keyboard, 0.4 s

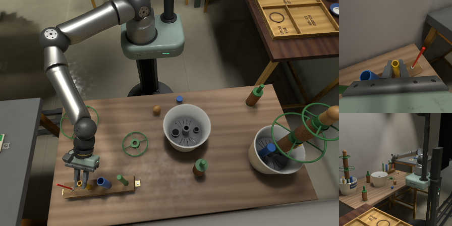R -328 832 115, -16 63 -76, -98 0 21, 19. Camera 980, 1 89 45, 100 -1 0

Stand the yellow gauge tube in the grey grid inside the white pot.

> r11 x19
